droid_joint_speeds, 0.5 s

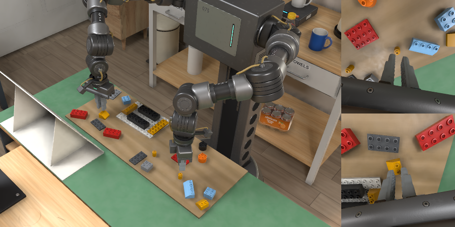R joints 103 20 -121 88 -64 13 -38, 575 -203 62, 0 0 -100, 27 -96 0, 13. L joints 103 26 -117 86 -70 14 110, 583 251 80, 0 0 -100, 64 77 0, 13. Torso joints 744. Base. Camera 1321 879 1172, -55 -51 -66, -70 71 3

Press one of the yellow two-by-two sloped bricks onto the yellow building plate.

[0.00, 0.00, 0.00, 0.00, 0.00, 0.00, 0.00, 0.88, -0.02, 0.20, -0.15, -0.42, 0.02, 0.13, 0.00, 0.88, -0.001, 0.000, 0.000, 0.000]
